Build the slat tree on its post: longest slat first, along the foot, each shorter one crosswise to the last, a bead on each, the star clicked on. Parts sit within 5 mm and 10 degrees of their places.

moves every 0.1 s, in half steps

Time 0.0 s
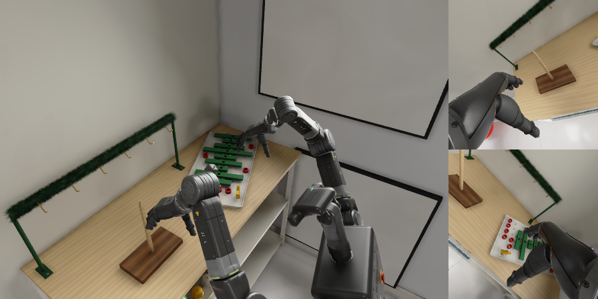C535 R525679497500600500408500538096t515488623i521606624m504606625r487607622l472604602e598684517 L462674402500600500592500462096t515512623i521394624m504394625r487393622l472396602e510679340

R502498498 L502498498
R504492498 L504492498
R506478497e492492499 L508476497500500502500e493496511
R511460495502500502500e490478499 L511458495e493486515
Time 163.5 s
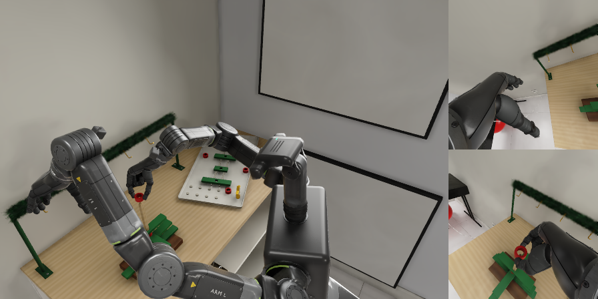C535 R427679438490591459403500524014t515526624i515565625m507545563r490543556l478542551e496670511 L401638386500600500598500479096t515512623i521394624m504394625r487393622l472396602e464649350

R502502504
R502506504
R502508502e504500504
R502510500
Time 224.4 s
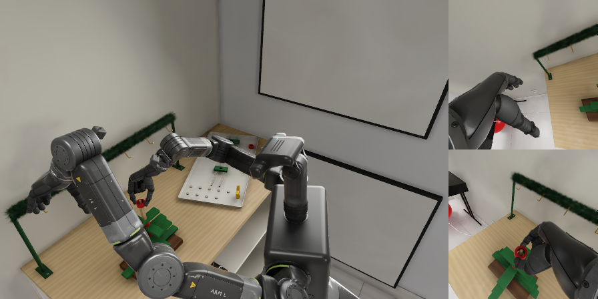C535 R427686439491590458403501525014t516526624i515565625m507544563r490543556l478542551e493684510 L401638386500600500598500479096t515512623i521394624m504394625r487393622l472396602e463649349

hold
R502522500
R502550500
R502570500e509538515
R502568500e511536515
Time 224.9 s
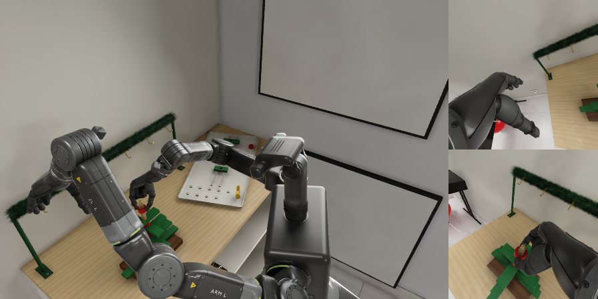C535 R427694439491590458403501525014t516526624i515565625m507544563r490543556l478542551e494689511 L401638386500600500598500479096t515512623i521394624m504394625r487393622l472396602e463649349

R502554500
R504536498t500509498i501492498
Rt500503500i500497500
R502504498t500499500i500501500
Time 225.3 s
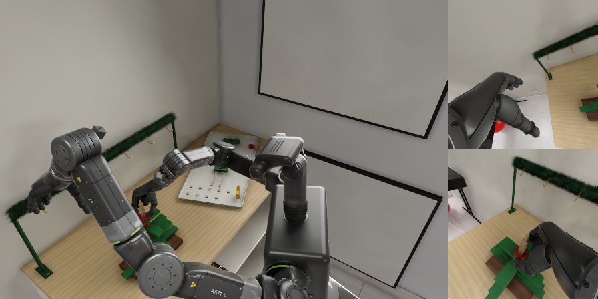C535 R427703439490590458403501525014t516526624i515566625m507544563r490543556l478542551e495693513 L401637386500600500598500479096t515512623i521394624m504394625r487393622l472396602e464649350

Rt500499500i500501500
R502500500t500498500i500502500
Rt500498500i500502500
Rt500496500i500503500
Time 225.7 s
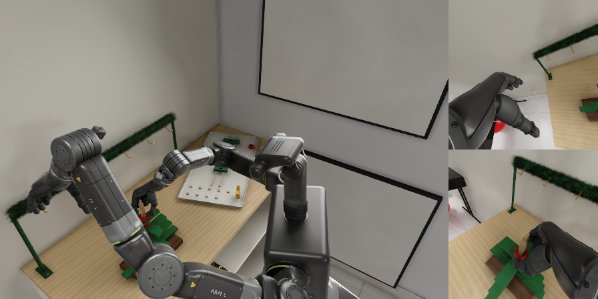C535 R427703439491590458403501525018t516523624i515568626m507544563r490543556l478542551e495693513 L401638386500600500598500479096t515512623i521394624m504394625r487393622l472396602e463649350

Rt500498500i500504500m500499503r500499502l500499501
Rm500500506r500499504l501498505
Rm499498507l500499503
Ri500501500m499500506r500499506l501498503
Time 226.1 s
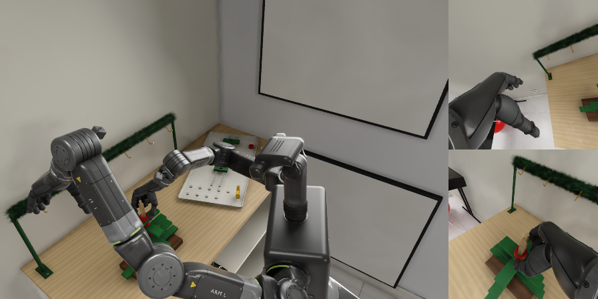C535 R427703439491590458403501525021t516521624i515572626m507544568r490542560l478540555e495693513 L401638386500600500598500479096t515512623i521394624m504394625r487393622l472396602e463649350

Rm499500505l501498503
Rm500500502r500499505
Rm500500502r500500502l500500502
Rm500500502r500500502l500500501
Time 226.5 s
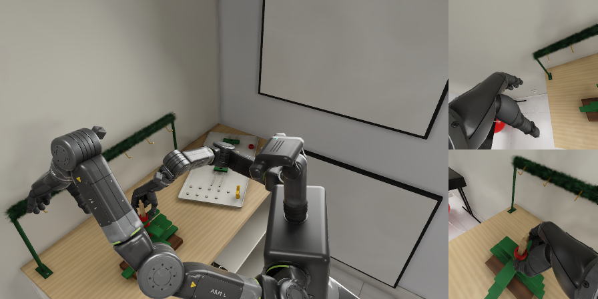C535 R427703439491590458403501525021t516521624i515573626m506543573r490541565l479539558e495693513 L401638386500600500598500479096t515512623i521394624m504394625r487393622l472396602e464649350

Rl500500501
R503490506l500500501
R506478519
R514466540500502500500
R522460562500506500500
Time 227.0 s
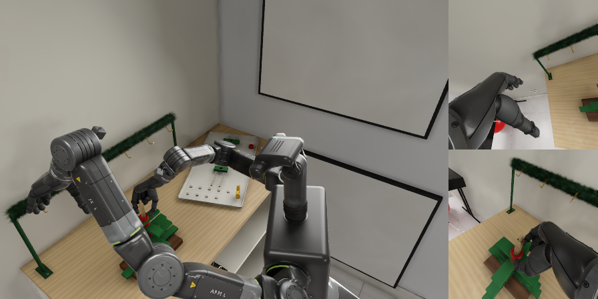C535 R428700442491590458403501525021t516521624i515573626m506543574r490541566l478538559e496692515 L401638386500600500598500479096t515512623i521394624m504394625r487393622l472396602e464649350

R534468586500512500500
R543484602500518500500
R550500611500522500500e578504566
R550508613500526500500e586506564
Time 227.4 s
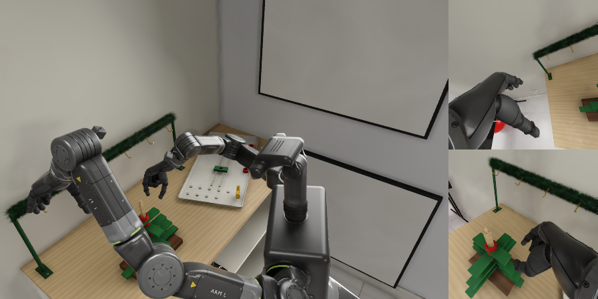C535 R435696461486590459406501535021t516521624i515573626m506543574r490541566l478538559e508692526 L401637386500600500598500479096t515512623i521394624m504394625r487393622l472396602e464649350

R552516613502528500500e591508559
R552522611502528500500e595510553
R552522609500528500500
R552524609500528498500
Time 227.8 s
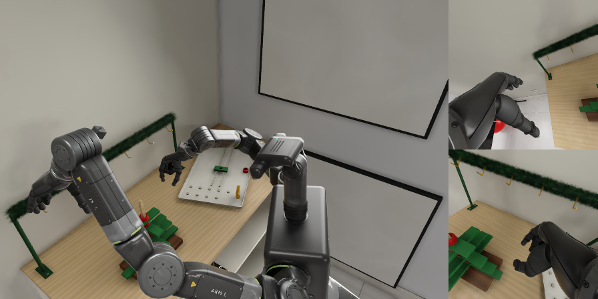C535 R445700483478590463415501552021t516521624i515573626m506543574r490541566l478538559e527693537 L401638386500600500598500479096t515512623i521394624m504394625r487393622l472396602e464649350

R552524609500528498500
R550524607500528500500
R550524607502528500500
R550524607502528500500
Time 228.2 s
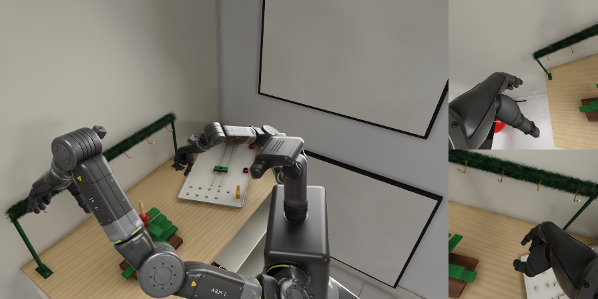C535 R454705504472590468426501567021t516521624i515573626m506543574r490541566l478538559e548694542 L401637387500600500598500479096t515512623i521394624m504394625r487393622l472396602e464649350

R550524607502528500500
R550524607500528500500
R550524607500530500500
R552526609500530500500
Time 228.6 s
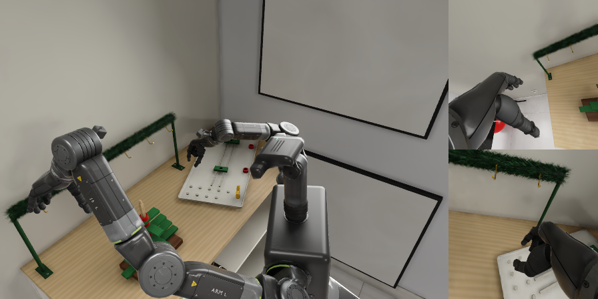C535 R462710523467590473438501578021t516521624i515573626m506543574r490541566l478538559e567690542 L401637387500600500598500479096t515512623i521394624m504394625r487393622l472396602e464649350

R552526607500528500500
R552524609502528500500
R550524609502530500500
R550524607502530500500e543486486
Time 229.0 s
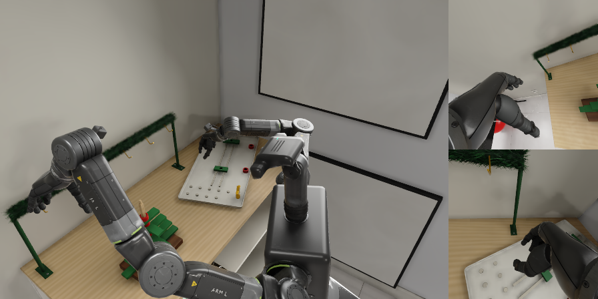C535 R473716548461590481457501590021t516521624i515573626m506543574r490541566l478538559e581684539 L401637387500600500598500479096t515512623i521394624m504394625r487393622l472396602e464649350

R550524607500530500500
R550524607500528500500
R550526607500528500500
R552526609502530500500
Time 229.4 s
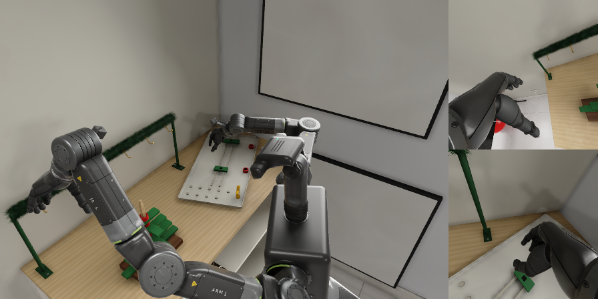C535 R482721569459590488474501597021t516521624i515573626m506543574r490541566l478538559e587682537 L401638387500600500598500479096t515512623i521394624m504394625r487393622l472396602e464649350

R550524607502530500500
R550524607502530498500
R548526605502528498500
R548528607502528500500
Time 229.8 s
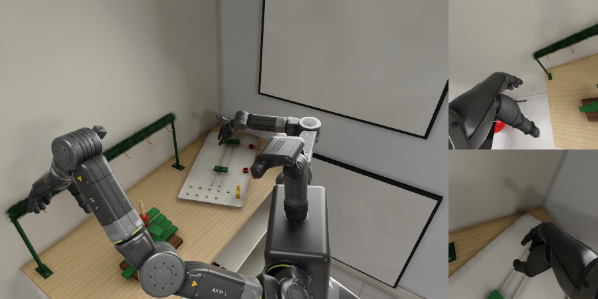C535 R492727591458591497494501600021t516521624i515573626m506543574r490541566l478538559e587681537 L401637386500600500598500479096t515512623i521394624m504394625r487393622l472396602e464649350

R548530605502528500500
R548534605500530500500
R545538599500528500500
R540542586502524500500
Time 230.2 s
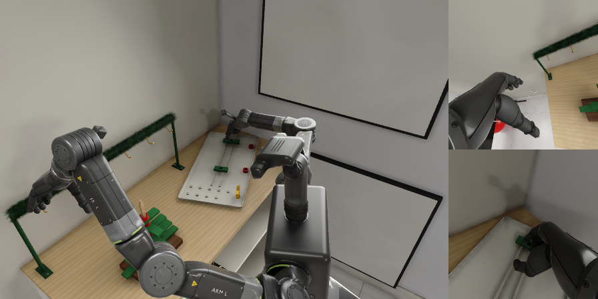C535 R500733609458591503510501599021t516521624i515573626m506543574r490541566l478538559e583683539 L401637387500600500598500479096t515512623i521394624m504394625r487393622l472396602e464649350

R532544569502520500500
R522538548502514500500
R514526525502508500500
R507512509
